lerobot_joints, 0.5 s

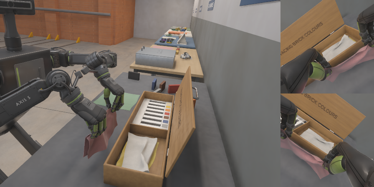R joints 77 44 -58 102 66 -82 44, 541 -159 952, -4 14 -99, 98 19 -1, 0, tips 14 36 124, 20 49 125, 4 50 125, -12 47 122, -28 49 109. L joints 92 22 -78 100 58 -87 80, 526 2 956, 2 -14 -99, -100 -2 -2, 0, tips 15 -36 124, 20 -49 125, 4 -52 124, -12 -47 122, -28 -49 109. Torso joints 311. Base. Camera 851 -670 1357, -27 88 -39, 94 32 7
{"right_j1.pos": 77.4, "right_j2.pos": 44.0, "right_j3.pos": -58.2, "right_j4.pos": 102.5, "right_j5.pos": 66.1, "right_j6.pos": -82.4, "right_j7.pos": 44.1, "right_grip.pos": 0, "right_thumb_x.pos": 14.5, "right_thumb_y.pos": 36.0, "right_thumb_z.pos": 124.1, "right_index_x.pos": 19.8, "right_index_y.pos": 49.5, "right_index_z.pos": 125.2, "right_middle_x.pos": 3.8, "right_middle_y.pos": 49.7, "right_middle_z.pos": 124.7, "right_ring_x.pos": -12.4, "right_ring_y.pos": 46.9, "right_ring_z.pos": 121.8, "right_little_x.pos": -27.8, "right_little_y.pos": 48.7, "right_little_z.pos": 109.4, "left_j1.pos": 92.2, "left_j2.pos": 21.9, "left_j3.pos": -78.3, "left_j4.pos": 100.3, "left_j5.pos": 58.3, "left_j6.pos": -87.2, "left_j7.pos": 79.5, "left_grip.pos": 0, "left_thumb_x.pos": 14.7, "left_thumb_y.pos": -36.2, "left_thumb_z.pos": 124.2, "left_index_x.pos": 19.7, "left_index_y.pos": -48.9, "left_index_z.pos": 125.0, "left_middle_x.pos": 4.2, "left_middle_y.pos": -51.8, "left_middle_z.pos": 123.8, "left_ring_x.pos": -12.3, "left_ring_y.pos": -47.2, "left_ring_z.pos": 121.8, "left_little_x.pos": -28.0, "left_little_y.pos": -49.1, "left_little_z.pos": 109.2, "t1.pos": 310.9, "forward.pos": 0.0, "left.pos": 0.0, "turn_left.pos": 0.0}

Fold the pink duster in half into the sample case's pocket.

{"right_j1.pos": 77.7, "right_j2.pos": 42.9, "right_j3.pos": -58.4, "right_j4.pos": 99.8, "right_j5.pos": 65.7, "right_j6.pos": -81.9, "right_j7.pos": 42.4, "right_grip.pos": 0, "right_thumb_x.pos": 16.7, "right_thumb_y.pos": 53.2, "right_thumb_z.pos": 118.3, "right_index_x.pos": 19.5, "right_index_y.pos": 37.7, "right_index_z.pos": 120.1, "right_middle_x.pos": 4.3, "right_middle_y.pos": 46.0, "right_middle_z.pos": 122.7, "right_ring_x.pos": -12.4, "right_ring_y.pos": 47.6, "right_ring_z.pos": 121.8, "right_little_x.pos": -27.7, "right_little_y.pos": 49.5, "right_little_z.pos": 109.4, "left_j1.pos": 92.0, "left_j2.pos": 21.1, "left_j3.pos": -78.0, "left_j4.pos": 97.0, "left_j5.pos": 58.7, "left_j6.pos": -86.4, "left_j7.pos": 77.8, "left_grip.pos": 0, "left_thumb_x.pos": 17.3, "left_thumb_y.pos": -54.3, "left_thumb_z.pos": 117.5, "left_index_x.pos": 19.7, "left_index_y.pos": -40.4, "left_index_z.pos": 121.1, "left_middle_x.pos": 4.3, "left_middle_y.pos": -50.6, "left_middle_z.pos": 122.9, "left_ring_x.pos": -12.3, "left_ring_y.pos": -47.6, "left_ring_z.pos": 121.8, "left_little_x.pos": -27.8, "left_little_y.pos": -49.8, "left_little_z.pos": 109.2, "t1.pos": 310.9, "forward.pos": 0.1, "left.pos": -0.1, "turn_left.pos": 0.0}
